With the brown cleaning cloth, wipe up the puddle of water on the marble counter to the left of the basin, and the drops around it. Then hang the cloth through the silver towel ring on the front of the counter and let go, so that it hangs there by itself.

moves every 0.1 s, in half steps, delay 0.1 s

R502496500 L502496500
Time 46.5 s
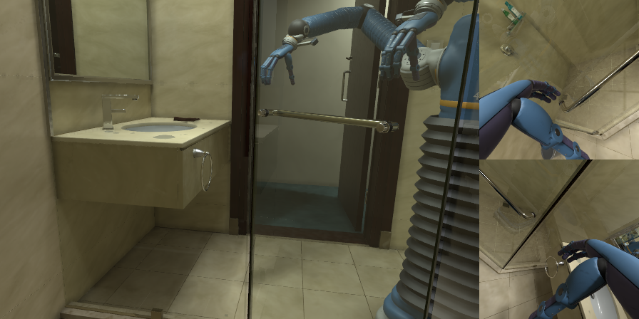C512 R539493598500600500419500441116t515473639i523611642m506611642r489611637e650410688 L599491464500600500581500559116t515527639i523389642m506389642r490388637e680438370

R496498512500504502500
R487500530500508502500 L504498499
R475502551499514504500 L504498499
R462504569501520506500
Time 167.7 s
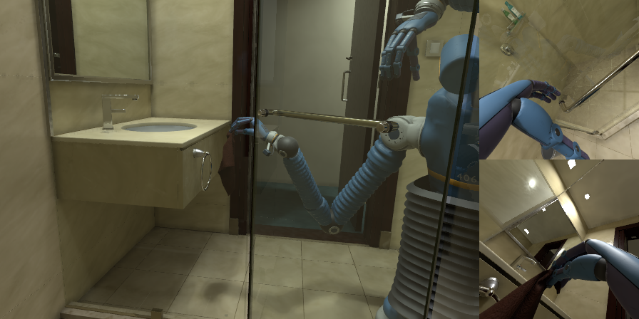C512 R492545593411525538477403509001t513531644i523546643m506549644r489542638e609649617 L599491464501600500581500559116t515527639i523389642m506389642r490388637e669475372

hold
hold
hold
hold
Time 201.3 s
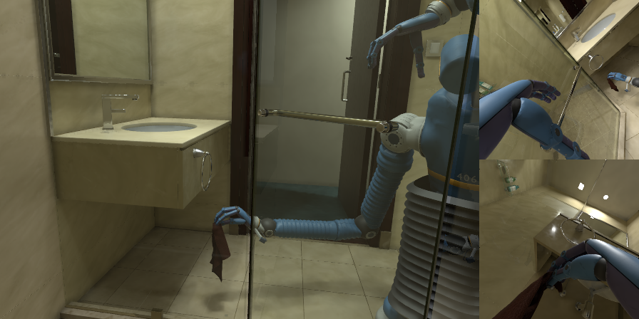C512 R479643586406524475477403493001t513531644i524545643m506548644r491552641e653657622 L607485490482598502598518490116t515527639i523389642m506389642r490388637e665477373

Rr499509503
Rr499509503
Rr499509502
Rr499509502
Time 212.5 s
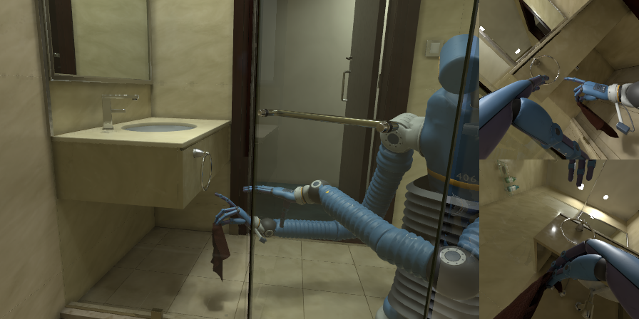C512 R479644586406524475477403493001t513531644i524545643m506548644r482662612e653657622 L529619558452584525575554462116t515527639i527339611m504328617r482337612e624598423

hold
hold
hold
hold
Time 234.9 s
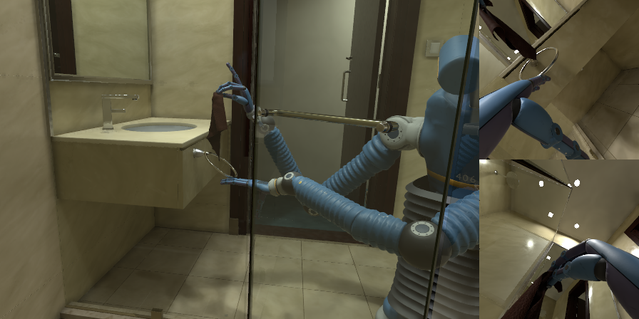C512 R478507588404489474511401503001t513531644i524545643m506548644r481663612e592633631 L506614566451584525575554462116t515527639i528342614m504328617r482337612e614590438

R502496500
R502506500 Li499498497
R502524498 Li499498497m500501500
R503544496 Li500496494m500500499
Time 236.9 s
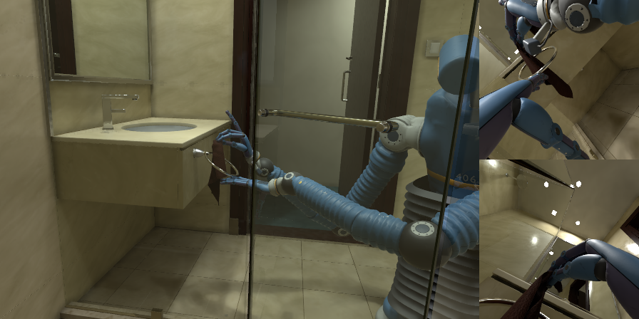C512 R479554586404490474510401503001t513531644i524545643m506548644r481663612e623653620 L506614566451584525575555462116t515527639i527337607m505325614r482337612e614590438

Li500505507
Li500505507
Li500504505m500501501
R500494498 Li500501501
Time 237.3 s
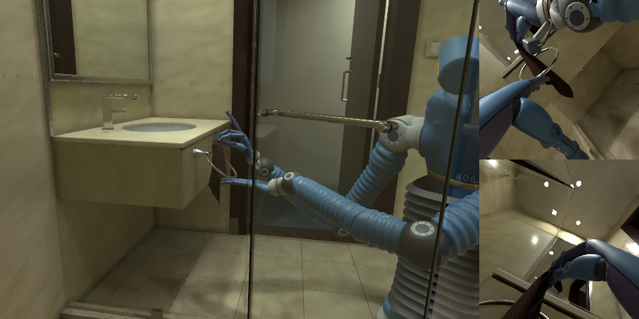C512 R479554586404490474509400503001t513531644i524545643m506548644r481663612e623653620 L506614566451584525575554462116t515527639i527342615m504327617r482337612e614590438

Li500498497m499501501
R502494498 Li500496495
Lm499500499
Li500496495
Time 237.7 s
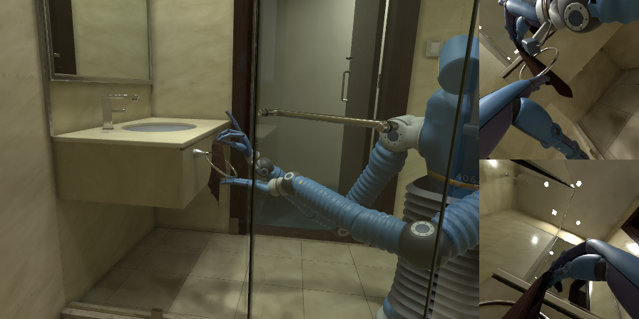C512 R479554586404490474509400503001t513531644i524545643m506548644r481663612e623653620 L506614566451584525575554462116t515527639i527341613m504328618r482337612e614590438

Li500496495m501499499
Li501496495
hold
Li501501501
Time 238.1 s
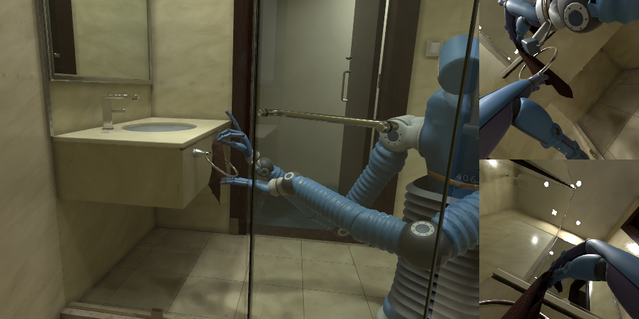C512 R479554586404490474509400503001t513531644i524545643m506548644r481663612e623653620 L506614566451584525575555462116t515527639i527336608m504327617r482337612e614590438

Li500504505
Li500507508
Li499507508
hold
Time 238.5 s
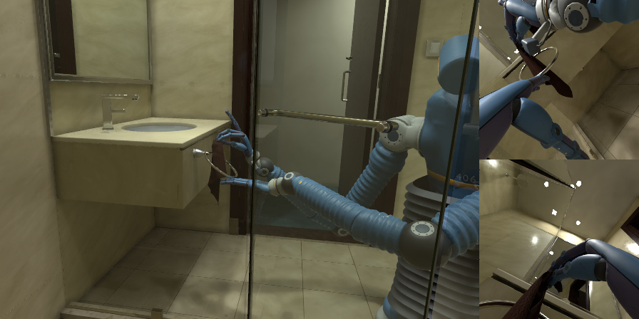C512 R479554586404490474509400503001t513531644i524545643m506548644r481663612e623653620 L506614566451584525575554462116t515527639i527342614m504327617r482337612e614590438

Li499499499
Li500496495m499500500
Li500495495
Li501497496
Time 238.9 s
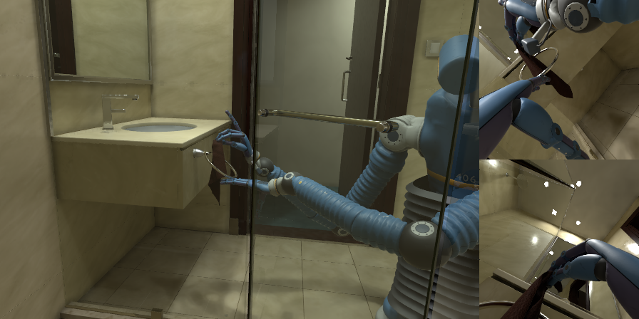C512 R479554586404490474509400503001t513531644i524545643m506548644r481663612e623653620 L506614566451584525575554462116t515527639i527341613m504328617r482337612e614590438

Li501496495
Li501496495m501500500
Li501496495
Li500498498
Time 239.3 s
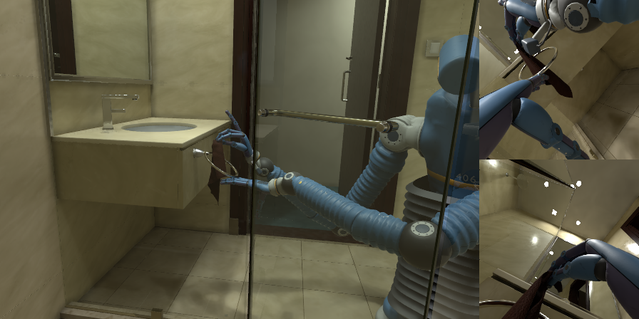C512 R479554586404490474509400503001t513531644i524545643m506548644r481663612e623653620 L506614566451584525575555462116t515527639i528337608m504328617r482337612e614590438

Li500501502
Li499504506
Li498508509
Li499504505
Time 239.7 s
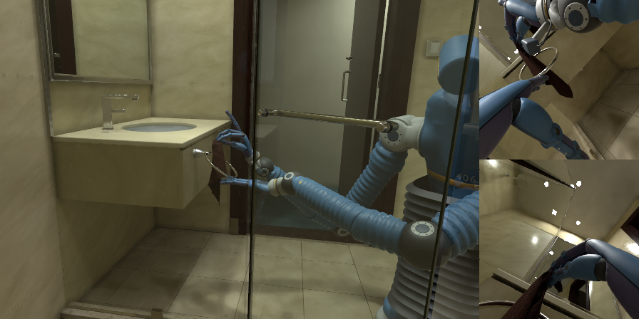C512 R479554586404490474509400503001t513531644i524545643m506548644r481663612e623653620 L506614566451584525575554462116t515527639i527339611m504328618r482337612e614590438

Li500500499
Lm499500500
Li501495494
Li501494493m499499499
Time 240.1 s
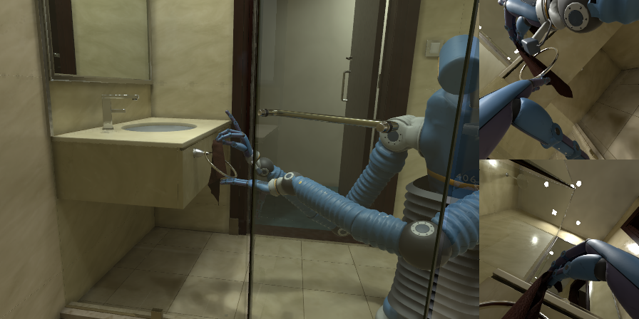C512 R479554586404490474509400503001t513531644i524545643m506548644r481663612e623653620 L506614566451584525575554462116t515527639i526343616m504328618r482337612e614590438

hold
Li500498497m501499499
Li501495493m501500500
hold
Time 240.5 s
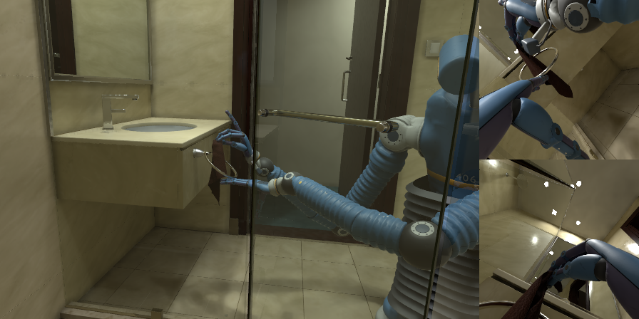C512 R479554586404490474509400503001t513531644i524545643m506548644r481663612e623653620 L506614566451584525575554462116t515527639i527338610m504327617r482337612e614590438

Li501495493m500501501
Li501496493
Li501496493
hold
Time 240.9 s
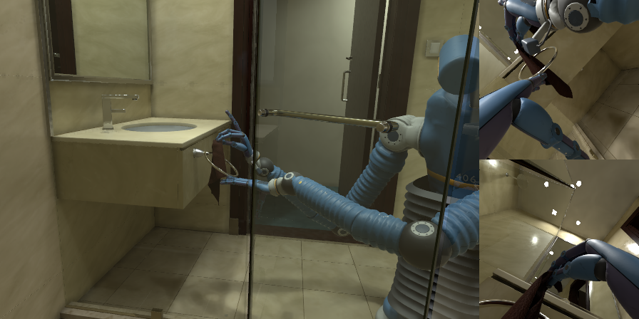C512 R479554586404490474509400503001t513531644i524545643m506548644r481663612e623653620 L506614566451584525575554462116t515527639i528333603m504328618r482337612e614590438

Li500496493
hold
hold
hold
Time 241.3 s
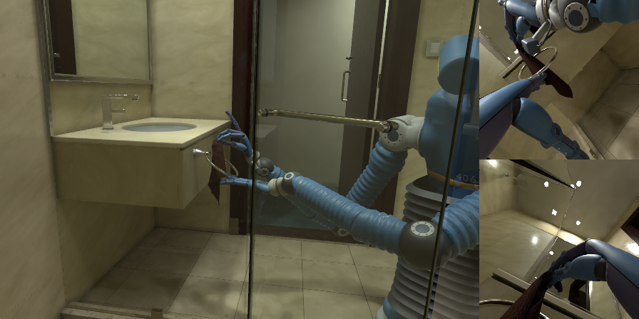C512 R479554586404490474509400503001t513531644i524545643m506548644r481663612e623653620 L506614566451584525575554462116t515527639i528331601m504328618r482337612e614590438

Li500498496
Li500498497
hold
Li501499498
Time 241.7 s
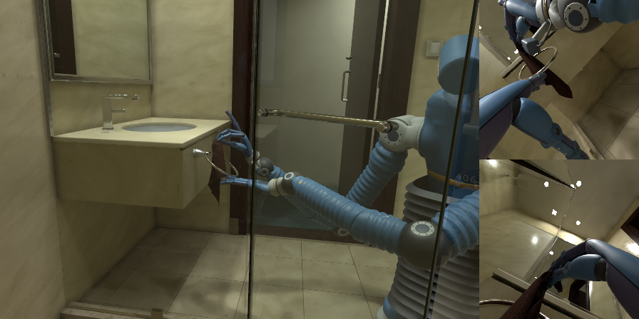C512 R479554586404490474509400503001t513531644i524545643m506548644r481663612e623653620 L506614566451584525575554462116t515527639i528331600m504328618r482337612e614590438

Li501502503
Li500506509
Li499512516
Li499513515
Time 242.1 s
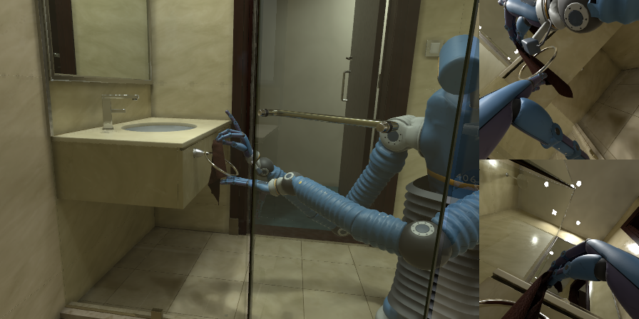C512 R479554586404490474509400503001t513531644i524545643m506548644r481663612e623653620 L506614566451584525575554462116t515527639i528334605m504328618r482337612e614590438

Li499508509
Li499500500m500499499
Li500496495
Li500496495m501499498
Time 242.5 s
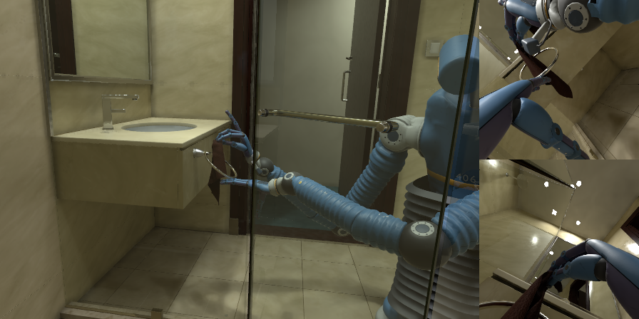C512 R479554586404490474509400503001t513531644i524545643m506548644r481663612e623653620 L506614566451584525575554462116t515527639i527343616m504328618r482337612e614590438

R502498500503500496500 L502496500i500497496m501499498
R502510502507498485500 L502502500500502502500i500496495m501500499
R499522506508496475500 L496510501m500500501
R497534506509494471500 L488522502502500502500i500499499e503514517
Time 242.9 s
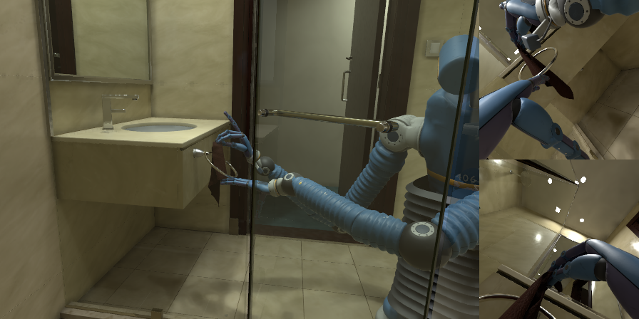C512 R479557586404498473502400500001t513531644i524545643m506548644r481663612e624651624 L506615566451584525574555462116t515527639i527339611m505327616r482337612e614590438

R495544505509496469500 L481530507i501500500e504522525
R493548505509496471500 L478532511501498504500i501501501e506530536
R493546505508496475500 L476530512503496507500i501501501e506532539
R493536505507494483500 L476524510503498507500i500500501e506526536
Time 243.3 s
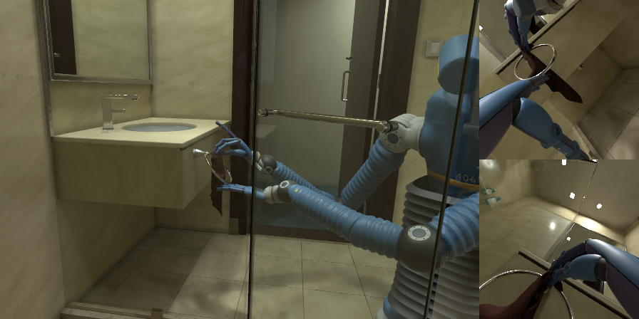C512 R477568587407520470481402494001t513531644i524545643m506548644r481663612e628643641 L502622568449582525574557463116t515527639i527339611m505327618r482337612e615594442

R495528503504496488500 L479522507
L485518504
R502498498 L494514501
L500516498i500500499
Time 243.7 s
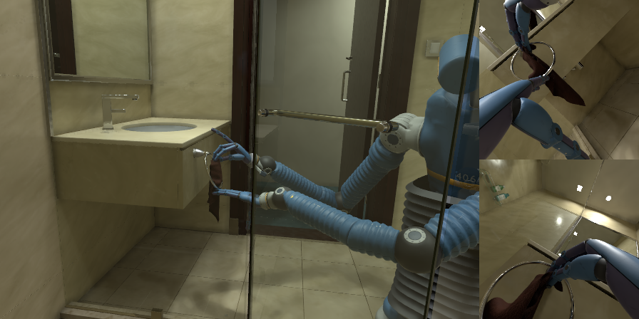C512 R476574588409527469474404491001t513531644i524545643m506548644r481663612e630637648 L497628569448581526573559464116t515527639i527339612m505328618r482337612e616598447

L511514496
L528508488
R502494500 L548500482e517518468
L565496474498500498500e520516453
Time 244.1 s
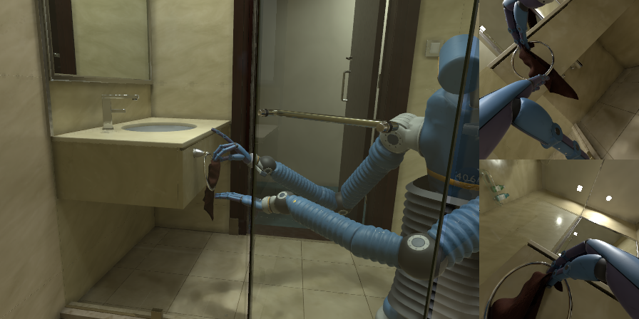C512 R476574588409527469474404491001t513531644i524545643m506548644r481663612e630637648 L502631567447581526573559464116t515527639i527339611m504328618r482337612e619602444

L578490470e524516443
L585482465498500498500e527514438
L585472463498500498500e527506438
L585468463e524502439
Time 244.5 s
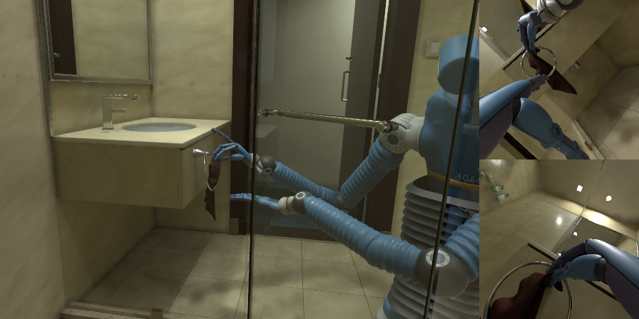C512 R476574588409527469474404491001t513531644i524545643m506548644r481663612e630637649 L517629561448582525573558464116t515527639i527339611m504328618r482337612e623605433

L585468463499500496500e524500439
L585468462e526500441
L581466465e525498447
L572472469498500498500e522496455
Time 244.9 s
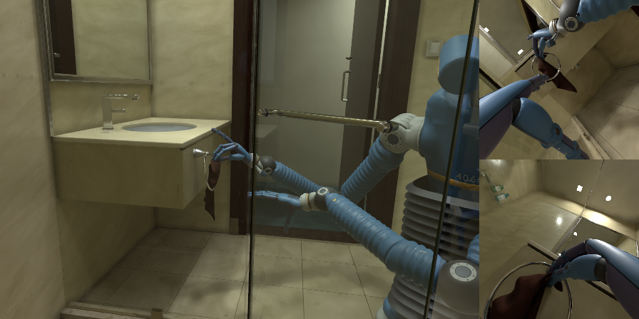C512 R476574588409527469474404491001t513531644i524545643m506548644r481663612e630637649 L535622552450583525574556464116t515527639i527339611m504328618r482337612e629606420

L559478475e518496464
L546480479e513496472
L535484487e509498481
L517492493e503500492
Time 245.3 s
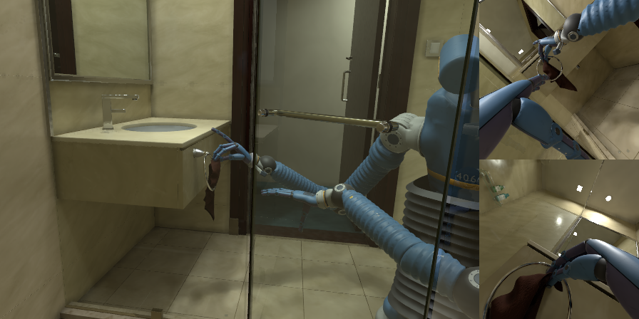C512 R476574588409527469474404491001t513531644i524545643m506548644r481663612e630637649 L547618547450583524575555463116t515527639i527339611m504328618r482337612e634605410

hold
hold
hold
hold
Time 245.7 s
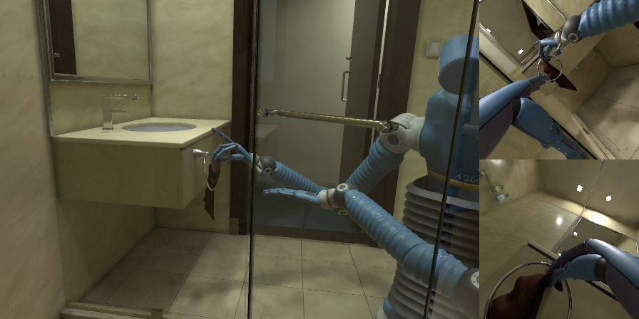C512 R476574588409527469474404491001t513531644i524545643m506548644r481663612e630637649 L548618547450583524575555463116t515527639i527339611m504328618r482337612e634605410

hold
hold
hold
hold
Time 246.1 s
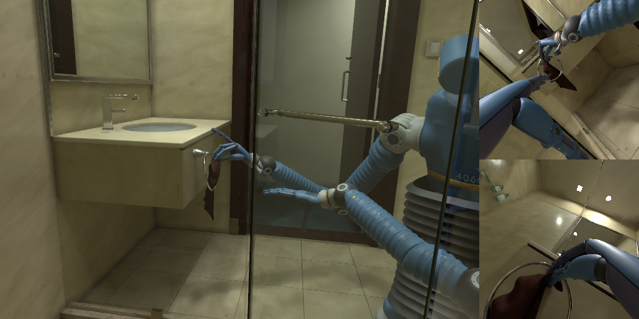C512 R476574588409527469474404491001t513531644i524545643m506548644r481663612e630637649 L548618547450584524575555463116t515527639i527339611m504328618r482337612e634605410

hold
R514502498500498500500
R529510499498496502500
R541520497494494501500
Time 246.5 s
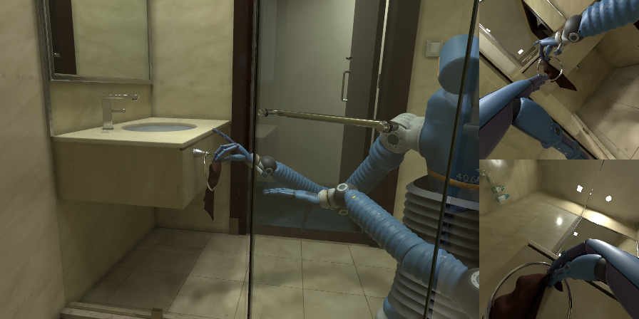C512 R479575588409527467475404491001t513531644i524545643m506548644r481663612e633638649 L548618547450583524575555463116t515527639i527339611m504328618r482337612e634605410

R547526496492492501500
R551536498492492501500
R549542498491492503500
R541552499489492502500
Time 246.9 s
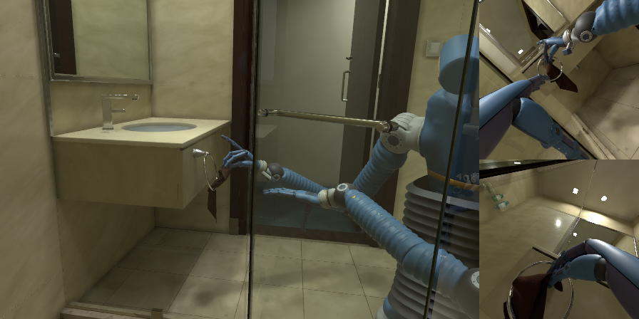C512 R488582587411524462476403495001t513531644i524545643m506548644r481663612e642639649 L548618547450583524575555463116t515527639i527339611m504328618r482337612e634605410

R531558499488492502500
R524560500488492502500
R520564499488492502500
R512564500488492500500
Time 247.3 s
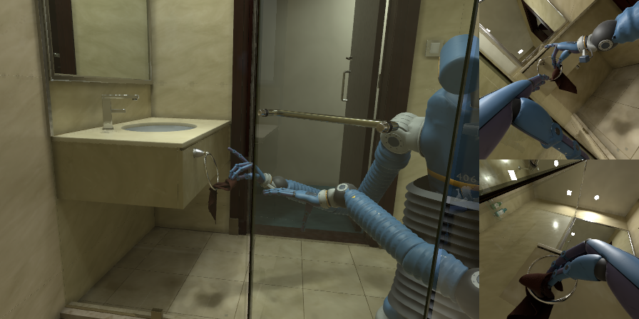C512 R494595586413519455477403502001t513531644i524545643m506548644r481663612e654642647 L548618547450584524575555463116t515527639i527339611m504328618r482337612e634605410

R504564503486490498500
R495564503486492498500
R487564506484492499500e496510487
R481564505484492497500
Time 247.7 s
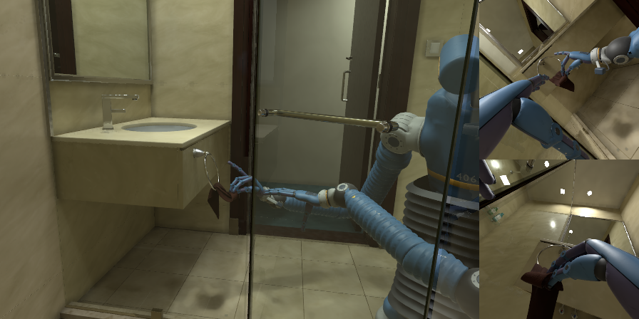C512 R494609586416515448476403511001t513531644i524545643m506548644r481663612e658643646 L548618547450584524575555463116t515527639i527339611m504328618r482337612e634605410

R477560506484492497500
R468554507485492495500
R458548507487492496500
R454542509487492496500
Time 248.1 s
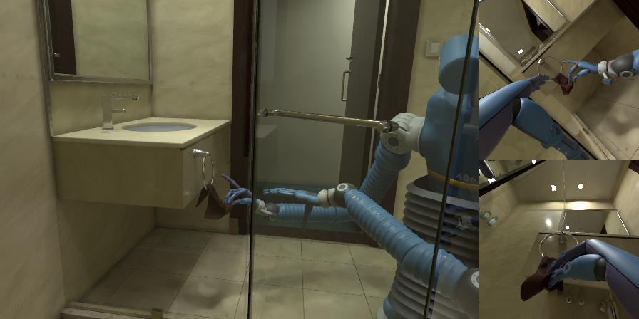C512 R488622587420510441473406521001t512531644i524545643m506548644r481663612e654644644 L548618547450584524575555463116t515527639i527339611m504328618r482337612e634605410

R454536509487492494500
R456524507491494494500
R463514506493494495500
R471506505
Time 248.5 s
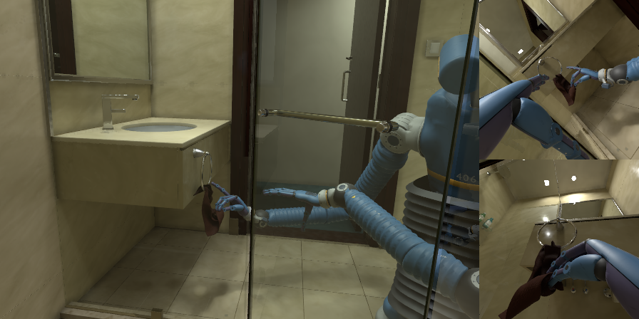C512 R479630589423507436469409527001t512531644i524545643m506548644r481663612e644643645 L548618547450584524575555463116t515527639i527339611m504328618r482337612e634605410

R479500503496496497500
R490496500
hold
hold
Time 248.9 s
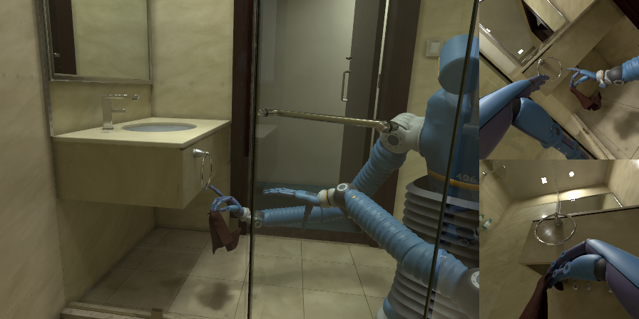C512 R475631589425507434467410529001t512531644i524545643m506548644r481663612e638641647 L548618547450584524575555463116t515527639i527339611m504328618r482337612e634605410

R500496500
hold
hold
hold
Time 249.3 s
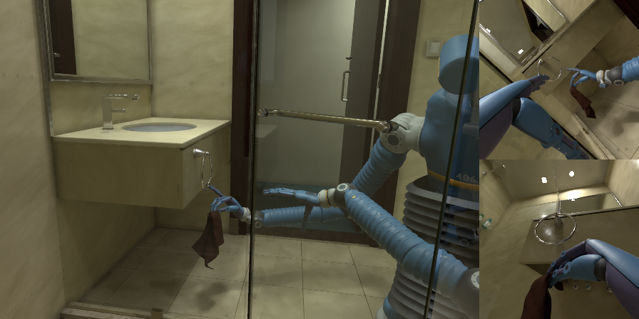C512 R475631589425507434467410529001t512531644i524545643m506548644r481663612e638641646 L548618547450584524575555463116t515527639i527339611m504328618r482337612e634605410

hold
hold
hold
hold
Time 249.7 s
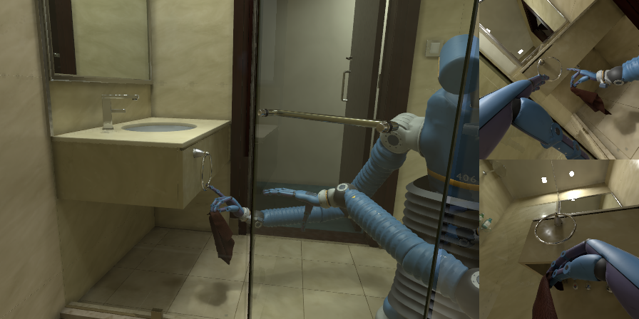C512 R475631589425507434467410529001t512531644i524545643m506548644r481663612e638641646 L548618547450584524575555463116t515527639i527339611m504328618r482337612e634605410

hold
hold
hold
hold
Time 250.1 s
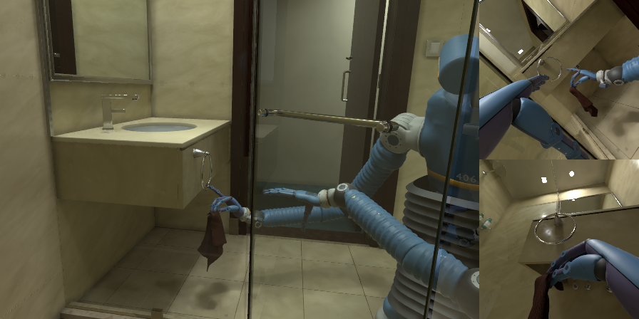C512 R475631589425507434467410529001t512531644i524545643m506548644r481663612e638641646 L548618547450584524575555463116t515527639i527339611m504328618r482337612e634605410

hold
hold
hold
hold
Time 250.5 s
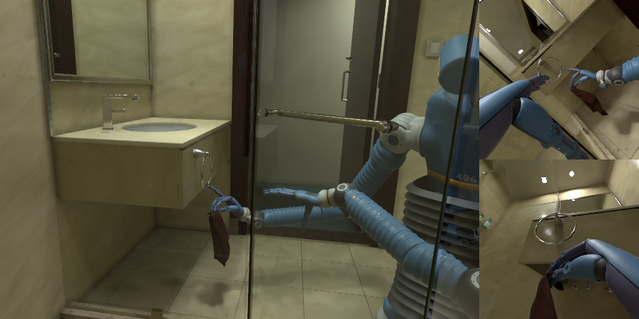C512 R475631589425507434467410529001t512531644i524545643m506548644r481663612e638641646 L548618547450584524575555463116t515527639i527339611m504328618r482337612e634605410

hold
hold
hold
hold
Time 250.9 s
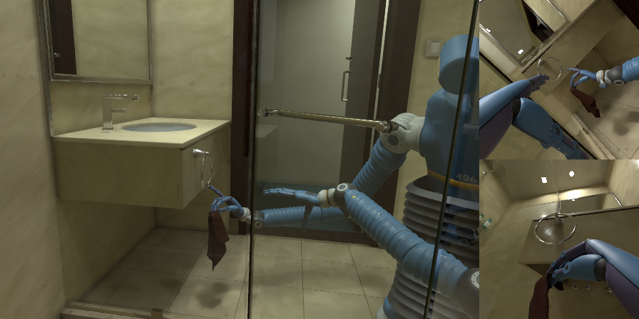C512 R475631589425507434467410529001t512531644i524545643m506548644r481663612e638641646 L548618547450584524575555463116t515527639i527339611m504328618r482337612e634605410

hold
hold
hold
hold
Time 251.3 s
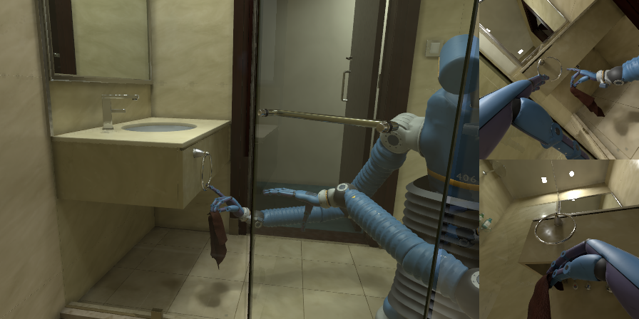C512 R475631589425507434467410529001t512531644i524545643m506548644r481663612e638641646 L548618547450584524575555463116t515527639i527339611m504328618r482337612e634605410

hold
hold
hold
hold
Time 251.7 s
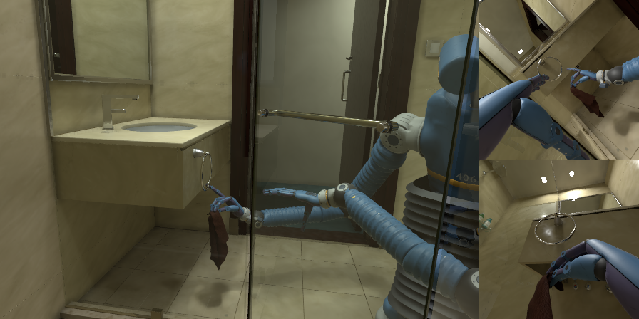C512 R475631589425507434467410529001t512531644i524545643m506548644r481663612e638641646 L548618547450584524575555463116t515527639i527339611m504328618r482337612e634605410

hold
hold
hold
hold
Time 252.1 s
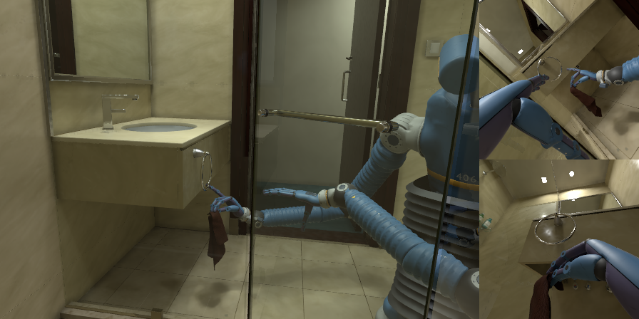C512 R475631589425507434467410529001t512531644i524545643m506548644r481663612e638641646 L548618547450584524575555463116t515527639i527339611m504328618r482337612e634605410

hold
hold
hold
hold
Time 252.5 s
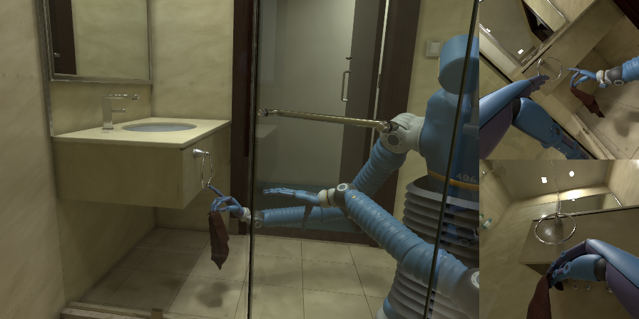C512 R475631589425507434467410529001t512531644i524545643m506548644r481663612e638641646 L548618547450584524575555463116t515527639i527339611m504328618r482337612e634605410

hold
hold
hold
hold
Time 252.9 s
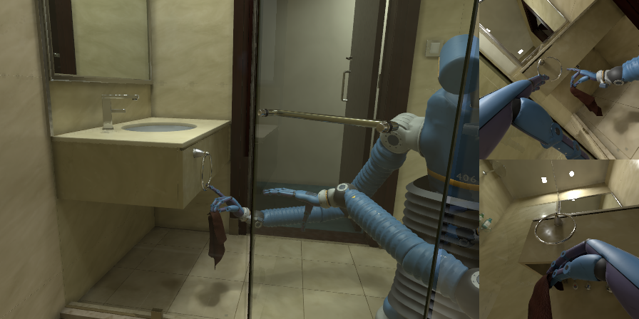C512 R475631589425507434467410529001t512531644i524545643m506548644r481663612e638641646 L548618547450584524575555463116t515527639i527339611m504328618r482337612e634605410

hold
hold
hold
hold
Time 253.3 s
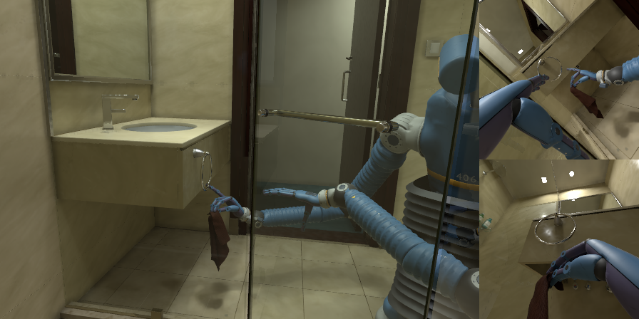C512 R475631589425507434467410529001t512531644i524545643m506548644r481663612e638641646 L548618547450584524575555463116t515527639i527339611m504328618r482337612e634605410

hold
hold
hold
hold
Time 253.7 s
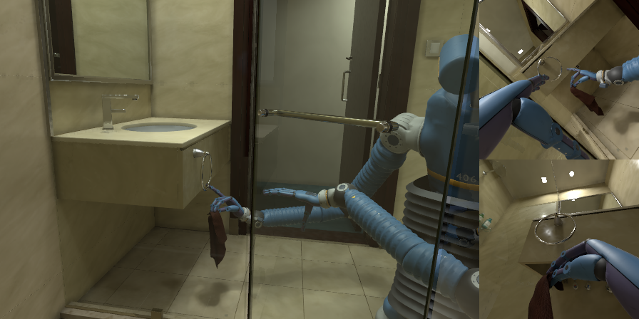C512 R475631589425507434467410529001t512531644i524545643m506548644r481663612e638641646 L548618547450584524575555463116t515527639i527339611m504328618r482337612e634605410

hold
hold
hold
hold
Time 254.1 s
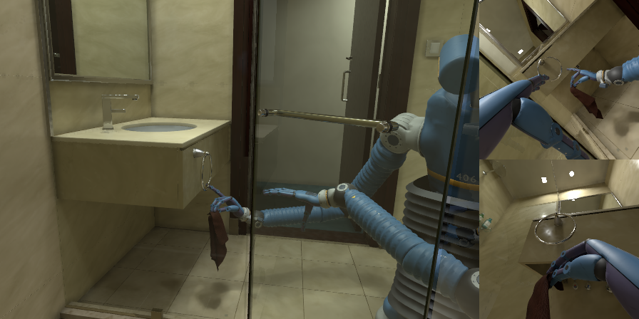C512 R475631589425507434467410529001t512531644i524545643m506548644r481663612e638641646 L548618547450584524575555463116t515527639i527339611m504328618r482337612e634605410

hold
hold
hold
hold
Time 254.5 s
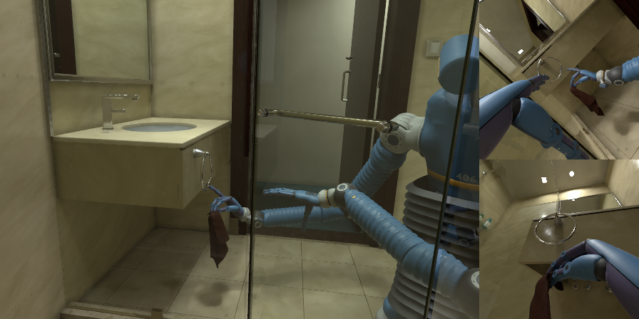C512 R475631589425507434467410529001t512531644i524545643m506548644r481663612e638641646 L548618547450584524575555463116t515527639i527339611m504328618r482337612e634605410

hold
hold
hold
hold
